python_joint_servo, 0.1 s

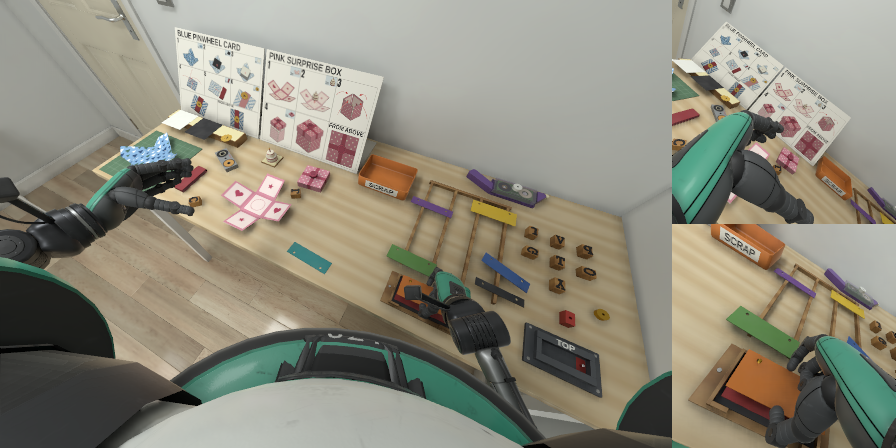R joints -40 13 -10 132 -13 -55 45, 279 -184 36, 5 17 -98, 94 -34 -1, 31, tips 16 15 110, 16 77 110, 6 45 63, -10 43 56, -22 42 51. L joints -32 14 43 130 91 -57 21, 349 321 285, 43 -84 -34, -90 -44 -4, 96, tips 15 12 123, 21 -106 124, 4 -106 125, -13 -107 122, -28 -104 102. Torso joints 372. Base. Camera 80 8 618, 55 7 -84, 12 -99 0
right.servo_j([-0.691, 0.235, -0.172, 2.296, -0.232, -0.960, 0.790])
right.gripper.move(0.031)
right.move_thumb(0.016, 0.015, 0.110)
right.move_index(0.016, 0.077, 0.110)
right.move_middle(0.006, 0.045, 0.063)
right.move_ring(-0.010, 0.043, 0.056)
right.move_little(-0.022, 0.042, 0.051)
left.servo_j([-0.557, 0.236, 0.750, 2.274, 1.583, -0.989, 0.360])
left.gripper.move(0.096)
left.move_thumb(0.015, 0.012, 0.123)
left.move_index(0.021, -0.106, 0.124)
left.move_middle(0.004, -0.106, 0.125)
left.move_ring(-0.013, -0.107, 0.122)
left.move_little(-0.028, -0.104, 0.102)
torso.move(0.372)
base.move(0.000, 0.000, 0.000)

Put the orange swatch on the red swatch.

right.servo_j([-0.687, 0.244, -0.162, 2.245, -0.199, -0.908, 0.794])
right.gripper.move(0.015)
right.move_thumb(0.016, 0.021, 0.109)
right.move_index(0.017, 0.073, 0.109)
right.move_middle(0.006, 0.045, 0.064)
right.move_ring(-0.011, 0.043, 0.056)
right.move_little(-0.021, 0.042, 0.051)
left.servo_j([-0.557, 0.236, 0.749, 2.274, 1.582, -0.988, 0.361])
